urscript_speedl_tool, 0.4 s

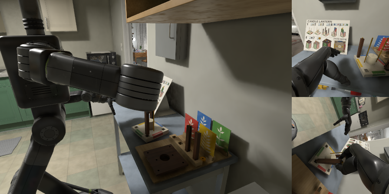R -7 361 771, 36 90 24, -57 0 82, 4, tips 16 32 124, 16 58 125, 7 45 63, -10 43 56, -22 41 51. L -173 429 964, 64 71 -28, -63 29 -72, 96, tips 15 12 123, 21 -106 124, 4 -106 125, -13 -107 122, -28 -104 102. Base. Camera 540, -1 35 94, 100 2 0

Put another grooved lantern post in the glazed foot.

speedl(in_tool([0.002, 0.001, 0.007, 0.03, 0.04, -0.03]), a=5) # right
rq_move(255) # right
set_thumb([0.000, 0.000, 0.000]) # right
set_index([0.000, 0.000, 0.000]) # right
set_middle([0.000, 0.000, 0.000]) # right
set_ring([0.000, 0.000, 0.000]) # right
set_little([0.000, 0.000, 0.000]) # right
speedl(in_tool([0.000, 0.000, 0.000, 0.00, 0.00, 0.00]), a=5) # left
rq_move(0) # left
set_thumb([0.000, 0.000, 0.000]) # left
set_index([0.000, 0.000, 0.000]) # left
set_middle([0.000, 0.000, 0.000]) # left
set_ring([0.000, 0.000, 0.000]) # left
set_little([0.000, 0.000, 0.000]) # left
set_base([0.000, 0.000, 0.000])
